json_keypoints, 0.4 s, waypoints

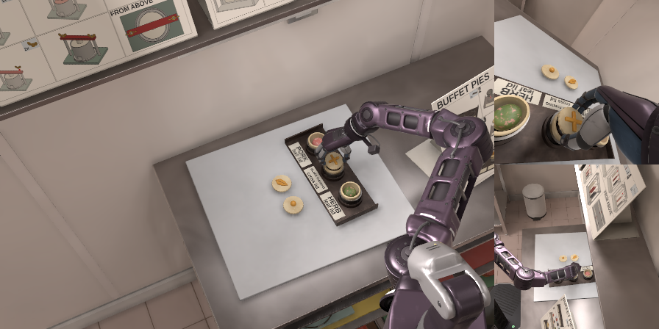R 220 -583 77, 0 0 -100, 100 10 0, 44, tips 12 10 105, 20 66 105, 5 67 106, -8 35 50, -18 35 45. Base. Camera 239 305 1374, 14 -55 -83, -99 -12 -9
{"arm": {"points": [219.9, -583.0, 196.9, 187.9, -586.0, 76.9, 251.4, -579.8, 76.8], "thumb": [12.4, 10.1, 104.6], "index": [19.6, 66.4, 105.0], "middle": [5.5, 66.8, 105.5], "ring": [-8.4, 34.8, 49.5], "little": [-18.2, 34.6, 44.7]}, "base": [0.0, 0.0, 0.000]}

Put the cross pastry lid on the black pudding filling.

{"arm": {"points": [219.5, -583.3, 182.9, 195.2, -585.7, 62.9, 244.1, -580.2, 62.9], "thumb": [12.6, 15.9, 104.3], "index": [19.9, 64.6, 105.2], "middle": [5.4, 64.6, 105.2], "ring": [-8.4, 34.9, 49.4], "little": [-17.8, 34.6, 44.5]}}
